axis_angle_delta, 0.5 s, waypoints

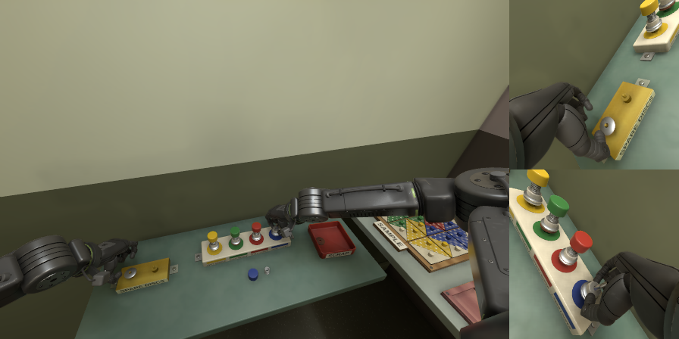R 519 -200 803, 0 0 -100, 92 39 0, 9, tips 15 24 90, 15 53 91, 5 38 54, -8 35 48, -18 35 44. L 504 217 817, 0 0 -100, -92 40 0, 23, tips 13 -14 90, 14 -64 92, 5 -37 62, -8 -34 55, -18 -33 50. Base. Camera 139 -24 1319, 80 -22 -56, -27 -96 0

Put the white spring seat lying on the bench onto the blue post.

right position: 0.0 0.0 -0.1; rotation: -0.65 0.21 -0.73 0.2; gripper: 1.3; thumb: 0.0 -0.3 0.0; index: 0.0 0.2 0.0; ring: 0.0 0.0 0.0; little: 0.0 0.0 0.0
left position: 0.0 0.0 0.0; rotation: 0.95 0.15 0.26 0.1; gripper: 2.4; thumb: 0.0 0.1 0.0; index: 0.0 0.0 0.0; middle: 0.0 0.0 -0.1; ring: 0.0 0.0 0.0; little: 0.0 0.0 0.0
base: 0.0 0.0 0.0
